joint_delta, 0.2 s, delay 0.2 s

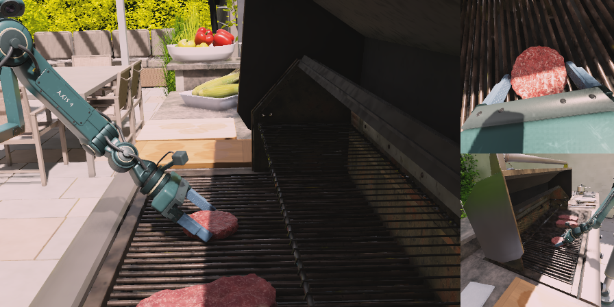R joints -49 39 109 36 -3 -139, 479 305 943, 75 -2 -66, -4 -100 0, 110. Camera 532 -574 1372, 0 95 -30, 100 -1 -2

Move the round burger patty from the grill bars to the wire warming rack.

R504502493498502494475
